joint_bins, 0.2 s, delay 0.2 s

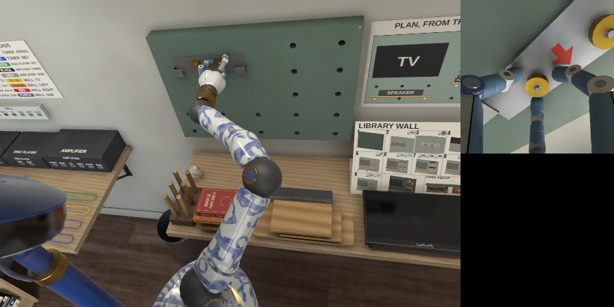R joints 44 50 89 95 -144 49 79, 754 77 554, 100 1 0, -1 28 96, 41, tips 0 -28 147, 24 14 147, -25 15 147. Torso joints 495. Base. Camera -204 -298 1186, 63 28 -73, 22 -96 -18

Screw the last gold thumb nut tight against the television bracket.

125 115 113 128 129 118 90 75 128 128 128 128 128 128 128 128 128 128 128 128 128
